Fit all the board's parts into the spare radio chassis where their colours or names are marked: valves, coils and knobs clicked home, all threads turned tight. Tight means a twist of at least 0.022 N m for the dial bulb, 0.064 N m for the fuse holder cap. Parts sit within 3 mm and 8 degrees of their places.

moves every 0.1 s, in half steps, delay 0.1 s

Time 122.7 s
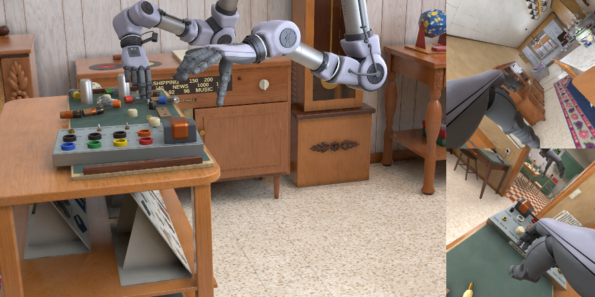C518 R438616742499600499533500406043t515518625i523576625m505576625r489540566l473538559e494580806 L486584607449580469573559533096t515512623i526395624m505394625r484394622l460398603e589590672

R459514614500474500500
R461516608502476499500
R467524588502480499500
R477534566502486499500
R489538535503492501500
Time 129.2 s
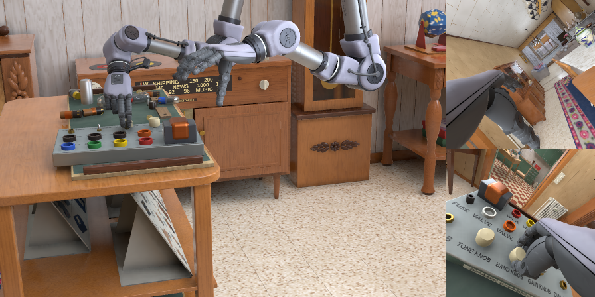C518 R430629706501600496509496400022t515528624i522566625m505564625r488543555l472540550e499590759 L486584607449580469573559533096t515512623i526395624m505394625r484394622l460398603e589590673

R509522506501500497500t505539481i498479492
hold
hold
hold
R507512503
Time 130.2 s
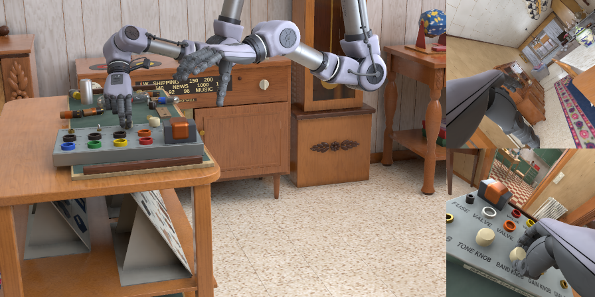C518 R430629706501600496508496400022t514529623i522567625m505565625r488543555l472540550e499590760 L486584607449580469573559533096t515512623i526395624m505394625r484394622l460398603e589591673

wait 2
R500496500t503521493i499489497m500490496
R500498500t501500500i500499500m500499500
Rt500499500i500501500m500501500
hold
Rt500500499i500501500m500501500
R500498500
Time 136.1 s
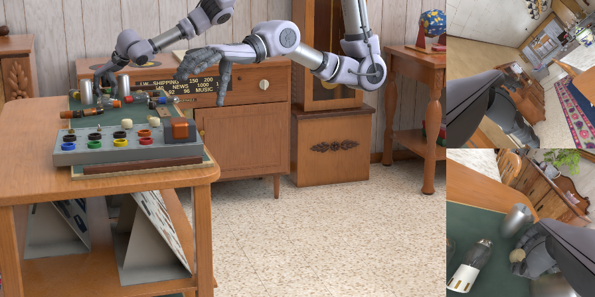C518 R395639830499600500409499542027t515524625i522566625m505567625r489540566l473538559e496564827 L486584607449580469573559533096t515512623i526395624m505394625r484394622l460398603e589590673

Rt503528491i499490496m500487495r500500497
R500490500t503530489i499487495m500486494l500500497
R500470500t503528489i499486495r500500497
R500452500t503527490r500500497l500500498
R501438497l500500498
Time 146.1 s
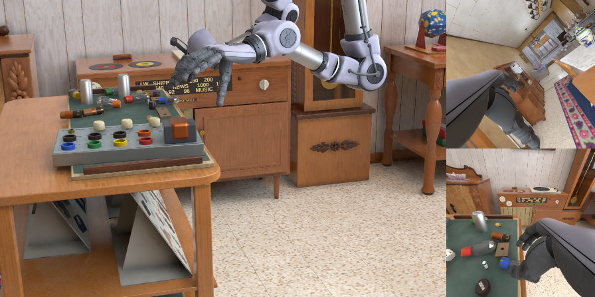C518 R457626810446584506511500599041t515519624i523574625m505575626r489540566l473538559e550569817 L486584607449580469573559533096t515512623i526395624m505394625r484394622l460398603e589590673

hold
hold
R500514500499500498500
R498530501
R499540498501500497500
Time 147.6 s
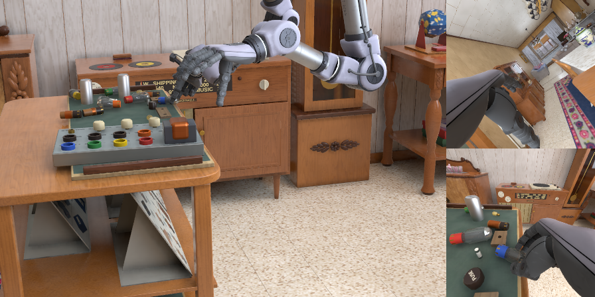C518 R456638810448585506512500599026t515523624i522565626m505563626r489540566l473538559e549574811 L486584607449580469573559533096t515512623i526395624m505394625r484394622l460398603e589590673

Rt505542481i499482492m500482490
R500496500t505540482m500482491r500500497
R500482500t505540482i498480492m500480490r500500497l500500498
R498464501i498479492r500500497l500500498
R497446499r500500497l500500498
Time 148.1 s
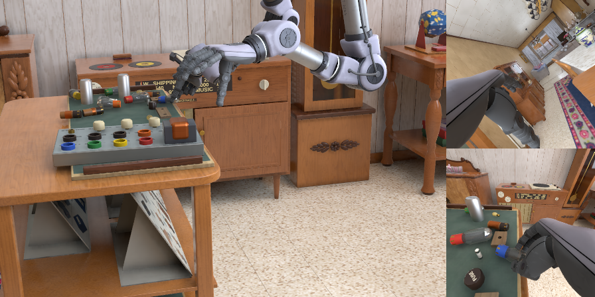C518 R457637810448585506512500599022t515527624i522564625m505563625r489540562l473538556e550573812 L486584607449580469573559533096t515512623i526395624m505394625r484394622l460398603e589590673

R497436495502498499500r500501497l500501498
R492436484501490495500
R486440469502480487500r500501498l500501498
R474458450504468479500
R467474434505456474500r500501498l500501498
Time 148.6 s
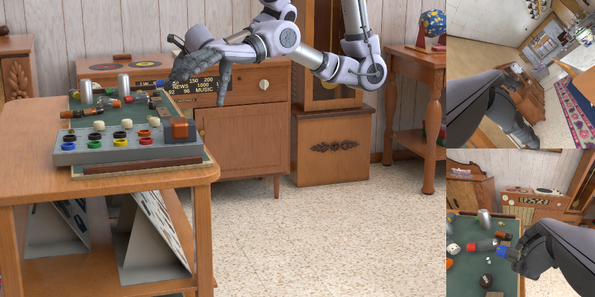C518 R455621806452588503504499600022t515527624i522564625m505563625r488541558l473539553e548570818 L486584607449580469573559533096t515512623i526395624m505394625r484394622l460398603e589590673

R466484425504448472500
R466488425503444470500
R465488428503442470500
R466490429503440470500
R468492433502438473500
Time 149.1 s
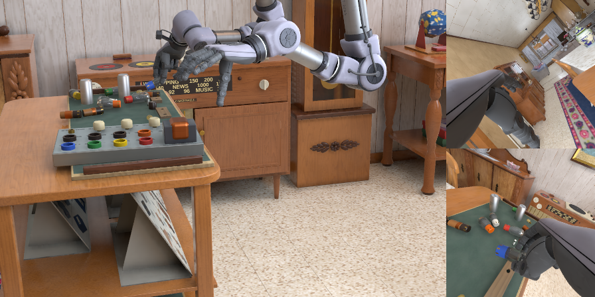C518 R447616787480597489457501590022t515527624i522564625m505563625r488542556l472540551e540580806 L486584607449580469573559533096t515512623i526395624m505394625r484394622l460398603e589590673

R469492434499438475500
R470492436498438478500
R470492436500438481500
R473494437500438484500
R473494437499436487500
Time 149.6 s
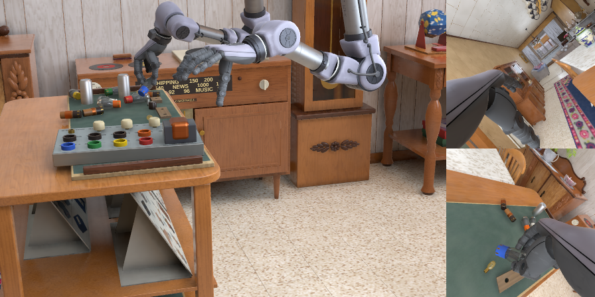C518 R439614768510599487416515552022t515527624i522564625m505563625r488542556l472540551e526587797 L486584607449580469573559533096t515512623i526395624m505394625r484394622l460398603e589590673

R474494438498434489500
R473494437495436491500
R475494436494436494500
R476494437495436499500
R475494436494434501500
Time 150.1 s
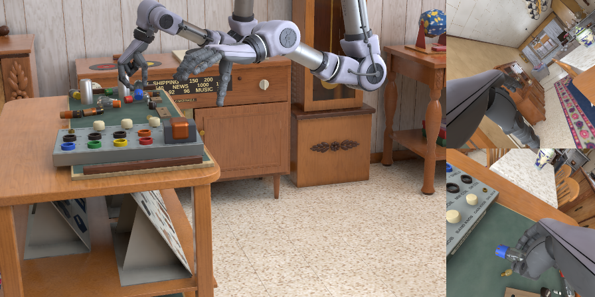C518 R433613751525597496403524494022t515527624i522564625m505563625r488542556l472540551e513590787 L486584607449580469573559533096t515512623i526395624m505394625r484394622l460398603e589590673

R476496437494436501500
R477494435493434504500
R476494433491434508500
R478494436490438511500
R479494438490438511500
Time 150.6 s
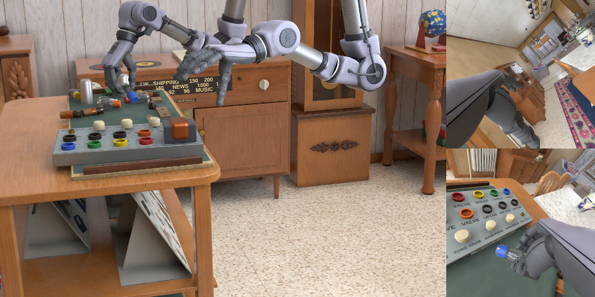C518 R426611734521598506425520437022t515527624i522564625m505563625r488542556l472540551e501590776 L486584607449580469573559533096t515512623i526395624m505394625r484394622l460398603e589590673

R479496438489438513500
R477496435488436514500
R478496436487438517500
R479494438485440521500
R480496440484442524500
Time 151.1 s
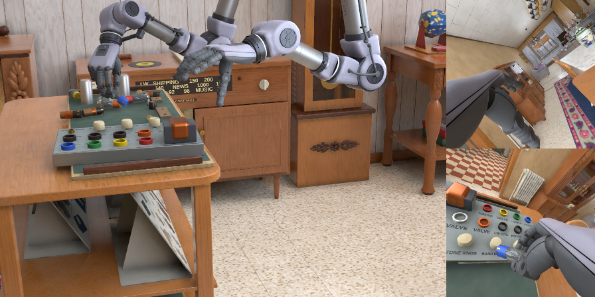C518 R419610716504600504472505404022t515527624i522564625m505563625r488542556l472540551e491588765 L486584607449580469573559533096t515512623i526395624m505394625r484394622l460398603e589590673

R479496443484442524500
R478496441483442527500
R478496441482444528500
R480498440479446531500
R478498441479448534500m500481491r500501500l500501500
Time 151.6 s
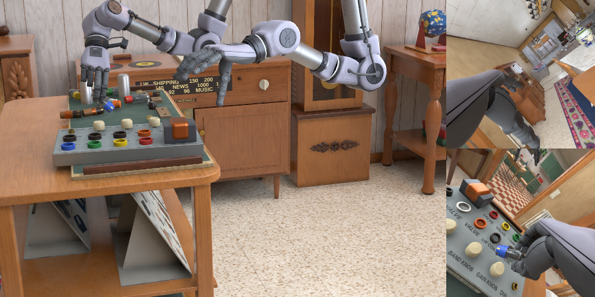C518 R412609699483597485528490405022t515527624i522564625m505563625r488542556l472540551e483584756 L486584607449580469573559533096t515512623i526395624m505394625r484394622l460398603e589590673

R477498439477448535500
R475498440477452535500
R474500438477454540500
R475502436477454542500
R476502437477458542500
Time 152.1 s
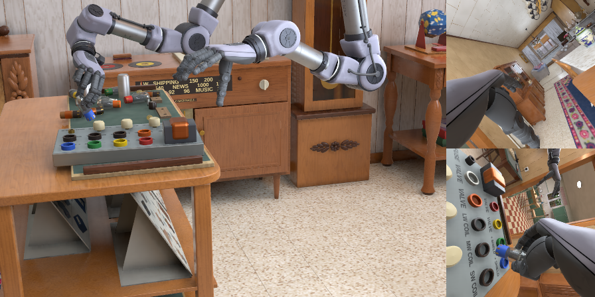C518 R405608681467582453572490431022t515527624i522564625m505563625r488543556l472541551e475578747 L486584607449580469573559533096t515512623i526395624m505394625r484394622l460398603e589590673

R475506440476464541500
R480516451479474531500
R486528466483482522500
R493536481489490513500
R498536492
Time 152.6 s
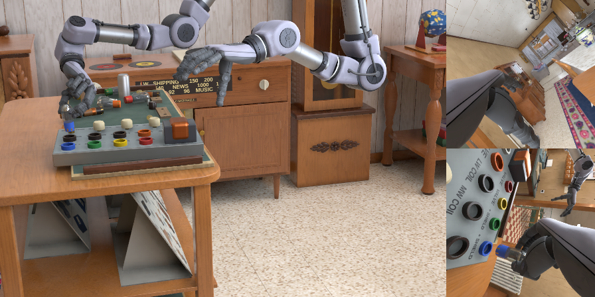C518 R399611666462558428590505456022t515527624i522564625m505563625r488543556l472541551e467570740 L486584607449580469573559533096t515512623i526395624m505394625r484394622l460398603e589590673

R499520498498500501500
hold
hold
hold
R499508498504500500500t506540481
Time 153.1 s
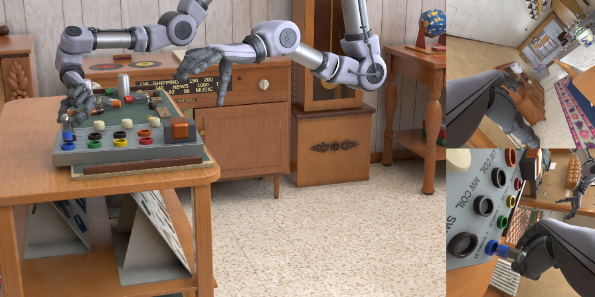C518 R398616665462556426590506458022t515527624i522564625m505563625r488543556l472541551e466569739 L486584607449580469573559533096t515512623i526395624m505394625r484394622l460398603e589590673

R498516497506500499500
R498510497
hold
hold
R500500500
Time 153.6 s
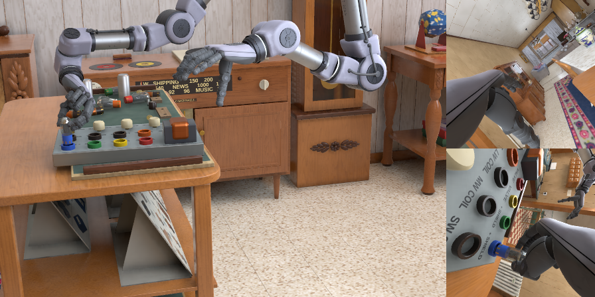C518 R398618664462558428590507458022t515527624i522564625m505563625r488543556l472541551e465567738 L486584607449580469573559533096t515512623i526395624m505394625r484394622l460398603e589590673

R500502500
R500508500
R500514500
R500510500
hold
hold
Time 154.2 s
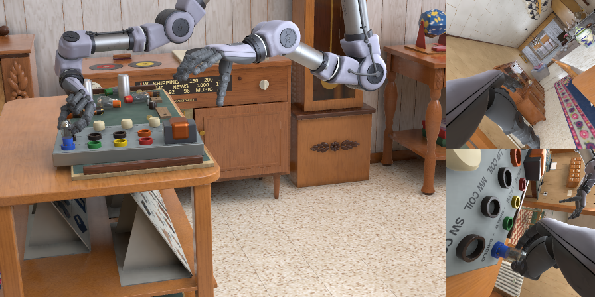C518 R398620664462558428590507458022t515527624i522564625m505563625r488543556l472541551e464567738 L486584607449580469573559533096t515512623i526395624m505394625r484394622l460398603e589590673

R500506500
R500512500
R501516502
R503518505
R507526507
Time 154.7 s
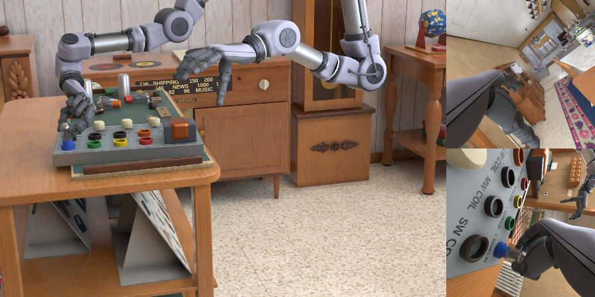C518 R398622664462557427590507458021t514527624i522564625m505563625r488543556l472541551e464566738 L486584607449580469573559533096t515512623i526395624m505394625r484394622l460398603e589590673

R510532508
R509532511t506539482m500479490
hold
hold
R510526508
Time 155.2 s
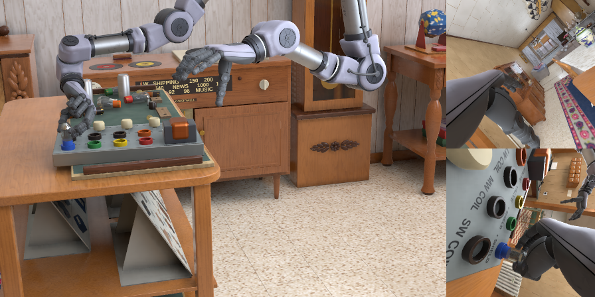C518 R398622664461556427590507458022t512527624i522564625m505563625r488543556l472541551e464567738 L485584607449580469573559533096t515512623i526395624m505394625r484394622l460398603e589590673

R506518506
R505508504
R501500502
R500494500
R499494498
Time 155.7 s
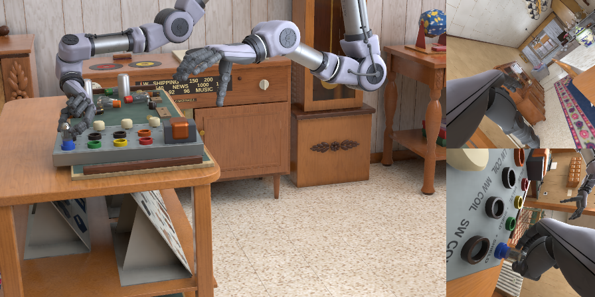C518 R398622664462558428590507458022t513527624i522564625m505563625r488543556l472541551e464567738 L486584607449580469573559533096t515512623i526395624m505394625r484394622l460398603e589591673

R499494498
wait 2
R500498500t502521494i499489497m500489496
R500500500t499500500i500500501m500499500
Rt500499500i500501500m500501500
hold
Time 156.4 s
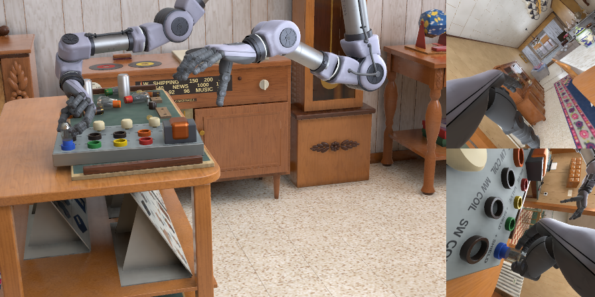C518 R398622664462558428590507458024t514525624i522565626m505563626r488543556l472541551e464566738 L486584607449580469573559533096t515512623i526395624m505394625r484394622l460398603e589590673

Rt500500499i500501499m500501499
R498498501m500501500
R500484500t500496500i500505500m500505500
R500464500t500494500i501510500m500510500r500498504l500498504
R501446502r500499505l500499504
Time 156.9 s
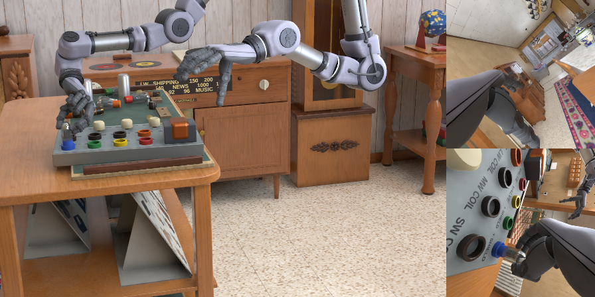C518 R398619664462558428590507458031t514522624i522568625m505567626r488543556l472540551e464567738 L486584607449580469573559533096t515512623i526395624m505394625r484394622l460398603e589590673

R501438506502500499500t501500501i500502500m500503500r500499505l500499504
R500434516502502496500t501499501i500502500m500502500r500499506l500499504
R501442532505504492500t501496500i500504500m500505500l500499504
R504458561507508489500t500493500i501507500m500508500r500499504l500499503
R505476586510514482500m500506500l500499502
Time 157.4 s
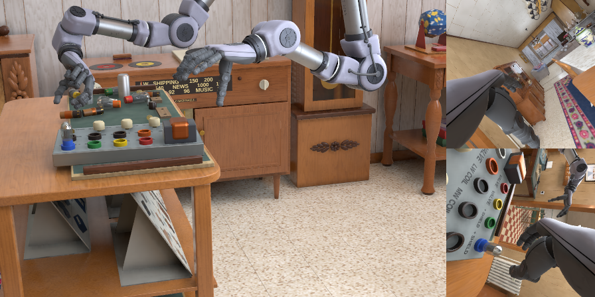C518 R398603669462561431589505456045t515517624i523577625m505577625r489540565l473538558e467571741 L486584607449580469573559533096t515512623i526395624m505394625r484394622l460398603e589590673

R506492606512518477500t500497500
R504500615510520475500
R505504616510520475500
R506504621510520475500
R505504616509520476500
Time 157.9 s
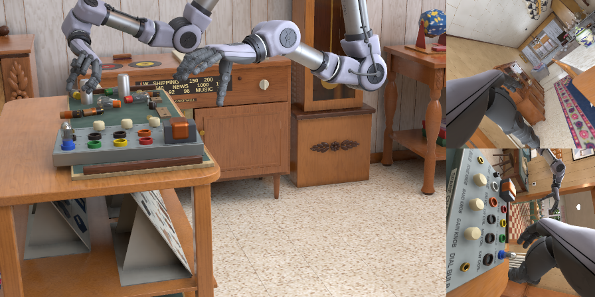C518 R400601697465575443581494442053t515513624i524581625m505581625r489540566l473537560e469577764 L486584607449580469573559533096t515512623i526395624m505394625r484394622l460398603e589590672

R505502616509522476500
R506502618509522476500
R506504618510520478500
R505504616509522480500
R504502615509522480500
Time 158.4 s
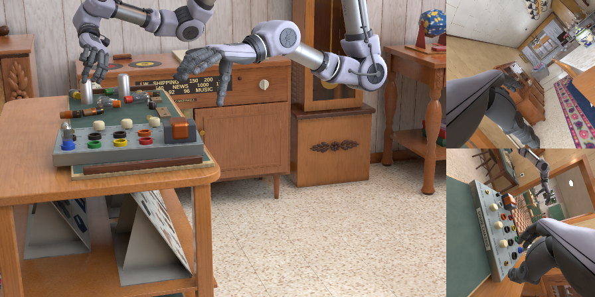C518 R403603733473587458563483424053t515513624i524581625m505581625r489540566l473537560e471573795 L486584607449580469573559533096t515512623i526395624m505394625r484394622l460398603e589590672

R505502616509522480500
R505502616510522482500
R505504616511522484500
R505504616511520484500
R505504616511520484500
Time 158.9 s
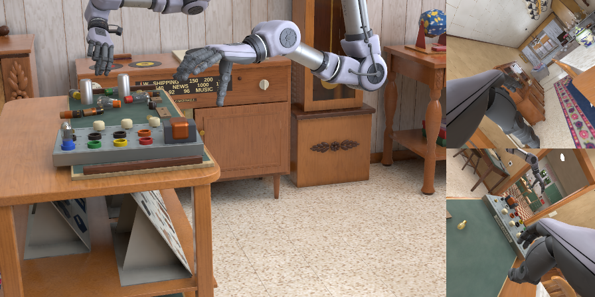C518 R405604765481594472542482411053t515513624i524581625m505581625r489540566l473537560e475555824 L486584607449580469573559533096t515512623i526395624m505394625r484394622l460398603e589590672

R505504619511522484500
R505502616511520487500
R505502616512520488500
R507504615512520488500
R506504618512520488500
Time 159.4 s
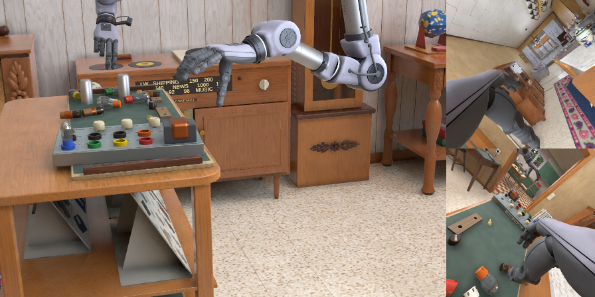C518 R407605797490598485521487403053t515513624i524581625m505581625r489540566l473537560e477532838 L486584607449580469573559533096t515512623i526395624m505394625r484394622l460398603e589590672

R506502618511520491500
R505502616511518491500
R506504613511518491500
R506508609511518491500
R504516591512514493500
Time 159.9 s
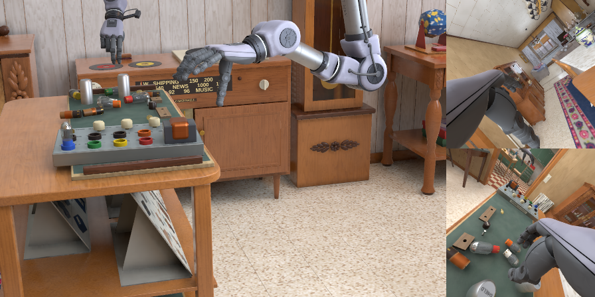C518 R409606830497600495502495400053t515513624i524581625m505581625r489540566l473537560e476522841 L486584607449580469573559533096t515512623i526395624m505394625r484394622l460398603e589590673

R505528565509510495500
R505536535
R502538511
R498524501502500499500
hold
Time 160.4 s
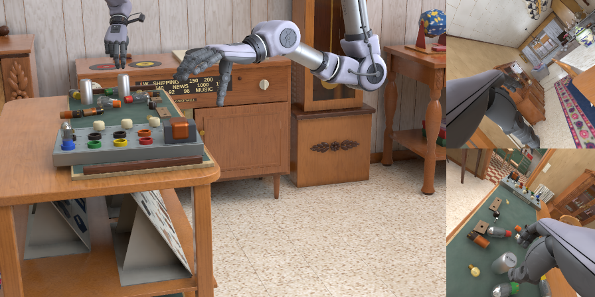C518 R410613842500600499496499400053t515513624i524581625m505581625r489540566l473537560e475534837 L486584607449580469573559533096t515512623i526395624m505394625r484394622l460398603e589590673

R498500501502500499500
hold
hold
hold
hold
R502516499
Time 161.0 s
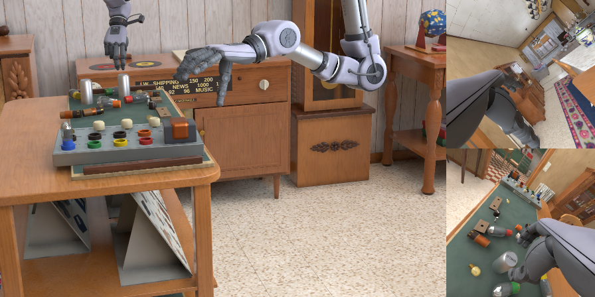C518 R410613842500600500496500400053t515513624i524581625m505581625r489540566l473537560e474535836 L486584607449580469573559533096t515512623i526395624m505394625r484394622l460398603e589590673

R502532499
R501542497
R499542498t500503500i500498500m500498500
R502536499t500506500i500495500m500495500
R502526499m500495500
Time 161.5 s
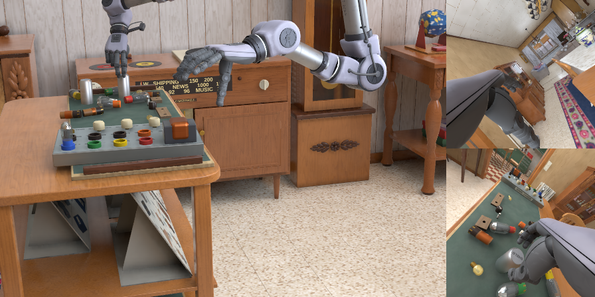C518 R410621842500600500496500400053t515513624i524581625m505581625r489540566l473537560e471543830 L486584607449580469573559533096t515512623i526395624m505394625r484394622l460398603e589590673

R500514500t500505500i500495500m500495500
Rt500504500i500496500m500495500
Ri500496500m500495500
Rt500499500i500496500m500495500
Ri500496500m500500499
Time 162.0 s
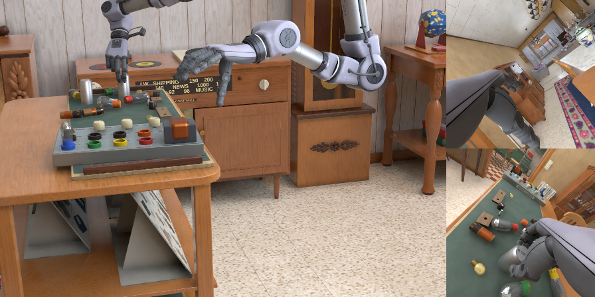C518 R410625842500600500496500400040t515519624i523574625m505574626r489540566l473537560e469545827 L486584607449580469573559533096t515512623i526395624m505394625r484394622l460398603e589590673

Rt500503499i500500501m500498499
Rt501511499i500499500m500497499r500500498l500500499
Rt501515498i500497499m500494499r500500497l500500497
R500496500t501511499
R500482500i500494499m500492498r500500497
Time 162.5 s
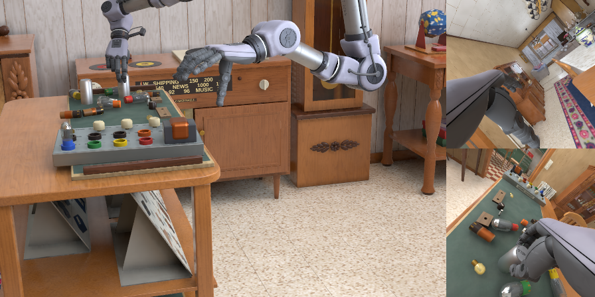C518 R410625842500600500496500400037t515521624i523573626m505573625r489540564l473537558e469545827 L486584607449580469573559533096t515512623i526395624m505394625r484394622l460398603e589590673

R498464501r500500497l500500498
R499446498m500493498l500500498
R499434491t500511498i500496499r500500497l500500498
R499436475498502497500t501513497i500496499l500500498
R495444454497502495500t501514497i500495499m500493498r500501497l500501498
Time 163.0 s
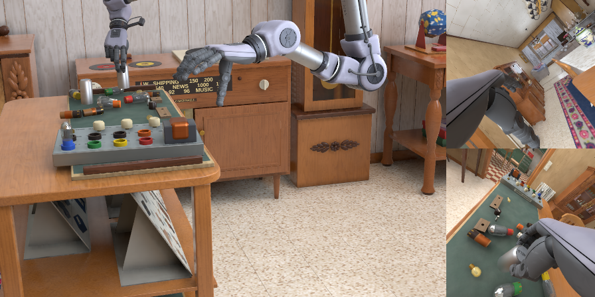C518 R410614841500600501496501400037t515520625i523572625m505572625r489540560l473537555e475535836 L486584607449580469573559533096t515512623i526395624m505394625r484394622l460398603e589590673

R494458421497504490500t501515497i500494499m500492498l500501498
R492472399497504488500r500501498l500501498
R491482386499504487500r500501498
R491486381499504487500t501512498i500495499m500492498l500501499
R491488381498504489500t501510498i500496499m500493498r500501499l500501499
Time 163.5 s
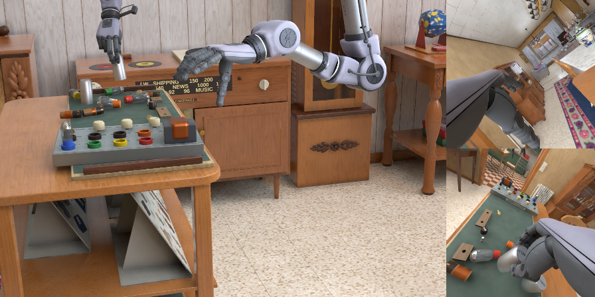C518 R409604823508600500493500400036t515521624i523572625m505572625r488541557l473538552e476524840 L486584607449580469573559533096t515512623i526395624m505394625r484394622l460398603e589590673

R490488384499504491500
R490488384499502491500r500501500l500501499
R491488381499502491500
R492488383501502495500
R491488381501502495500
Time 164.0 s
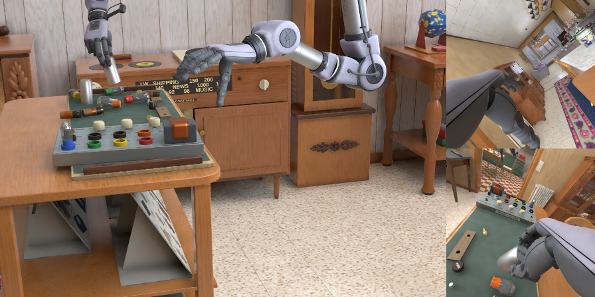C518 R406601787519598499490501400037t515520624i523572625m505572625r488543556l472540551e474543831 L486584607449580469573559533096t515512623i526395624m505394625r484394622l460398603e589591673

R492488383
R493488380502500499500
R492488383
R492488383503502501500
R494488382504504502500
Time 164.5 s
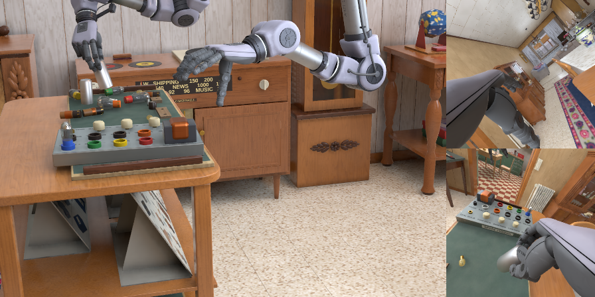C518 R404597755522598501490503401037t515520624i523572625m505572625r488543556l472540551e468565806 L486584607449580469573559533096t515512623i526395624m505394625r484394622l460398603e589591673

R494488379502504503500
R494486382501502506500t500511498
R494486382501502506500
R494488382502504508500t500512498
R494488382502506508500
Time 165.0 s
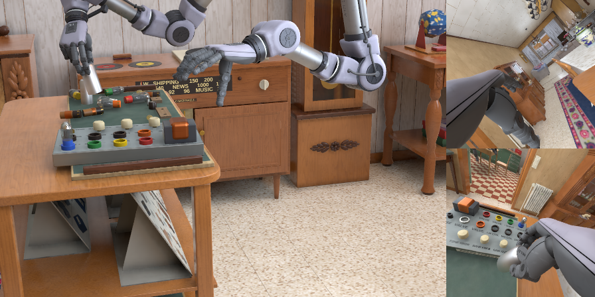C518 R402594723519598502486505401037t515520624i523572625m505572625r488543556l472540551e464574771 L486584607449580469573559533096t515512623i526395624m505394625r484394622l460398603e589591673

R494486382501508509500t501513498i500495500m500492498
R494486379500508512500t502514497i500494499m500491497
R495488384500508512500t502515497
R496488385498510513500
R494488387497510514500
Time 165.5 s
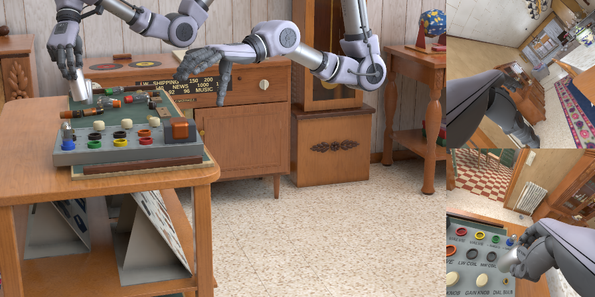C518 R400590690511599502479504402036t515520624i523572625m505572625r488543556l472540551e467569738 L486584607449580469573559533096t515512623i526395624m505394625r484394622l460398603e589591673

R495492393498510513500t501515497
R495504412497508511500
R495520438498506508500
R496532467499504505500
R499536487
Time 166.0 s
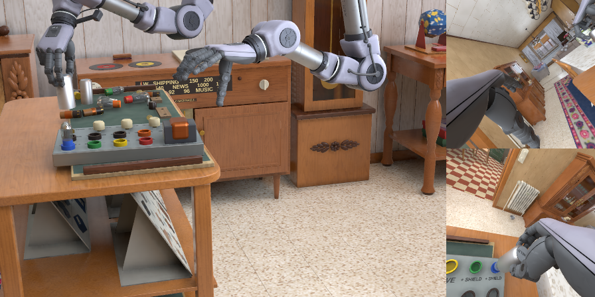C518 R398590664502600500471501404036t515520624i523572625m505572625r488543556l472540551e472562720 L486584607449580469573559533096t515512623i526395624m505394625r484394622l460398603e589590673

R499526498t501513498i500495499m500492498
Rt501510498i500496499m500493498
hold
hold
R500504504501500506500
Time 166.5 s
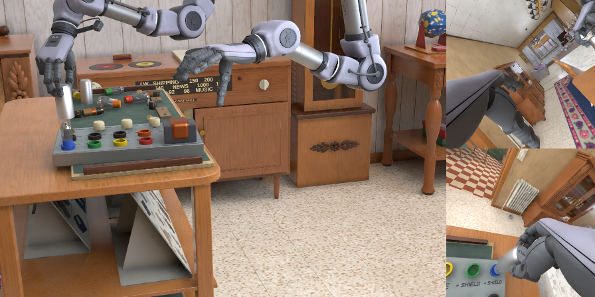C518 R398595663501600500470500404037t515520624i523572625m505572625r488543556l472540551e473562720 L486584607449580469573559533096t515512623i526395624m505394625r484394622l460398603e589590673

R500508504501500509500
R502516503501500506500
R501526502
R500532500
R500534500
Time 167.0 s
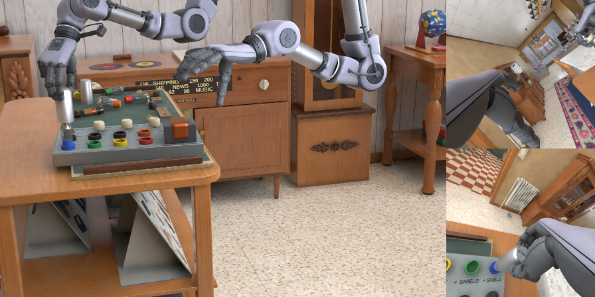C518 R398598663496600501471499404037t515520624i523572625m505572625r488543556l472540551e475565720 L486584607449580469573559533096t515512623i526395624m505394625r484394622l460398603e589590673

R500536500
R500536500
R500534500
R500532500
R500528500
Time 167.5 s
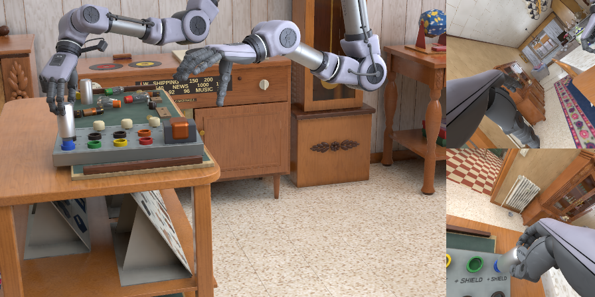C518 R398608663496600501471500404037t515520624i523572625m505572625r488543556l472540551e476566722 L486584607449580469573559533096t515512623i526395624m505394625r484394622l460398603e589590673

R500524500
R498520501
R498518501
R500516500
R500514500
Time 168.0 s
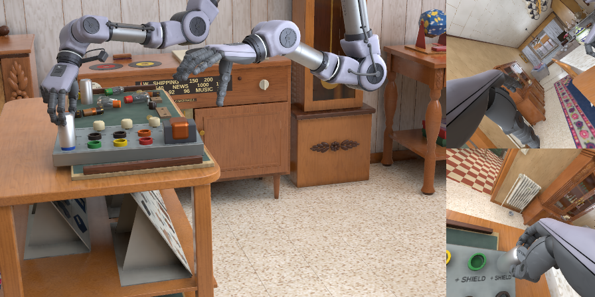C518 R398614663496600501470500404037t515520624i523572625m505571625r488543556l472540551e476566723 L486584607449580469573559533096t515512623i526395624m505394625r484394622l460398603e589590673

R500508500
hold
hold
Rt500508499i500498500m500495499
R498500501t500503500i500499500m500498500
Rt500499500i500501500m500501500
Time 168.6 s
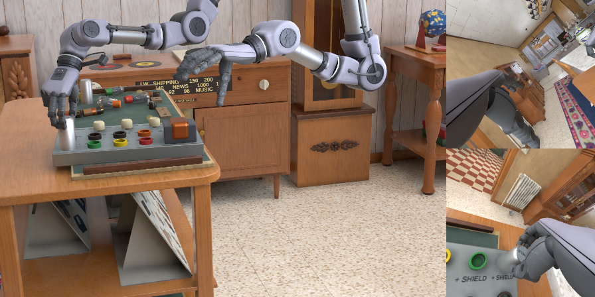C518 R398616663496600501471499404037t515520624i523572625m505572625r488543556l472540551e476567723 L486584607449580469573559533096t515512623i526395624m505394625r484394622l460398603e589590673

hold
R501500502t500499500i500501500m500501500
Rt500499500i500501500m500501500
Rt500497500i500503500m500503500
R500496500t500494500i501507500m500508500r500499503l500499502
